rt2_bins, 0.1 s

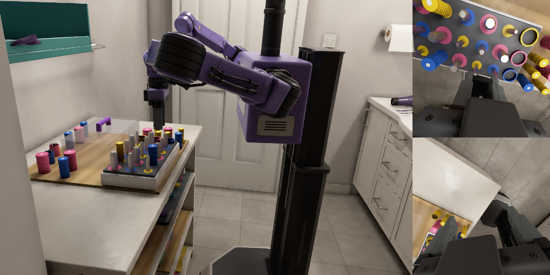R 353 -372 1062, 0 0 -100, -83 -55 0, 94. L 405 60 953, 0 1 -100, -4 -100 -1, 31. Camera 254 1028 1266, -1 -94 -34, -100 -1 4

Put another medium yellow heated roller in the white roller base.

0 128 128 128 128 128 128 0 127 110 125 128 128 129 170
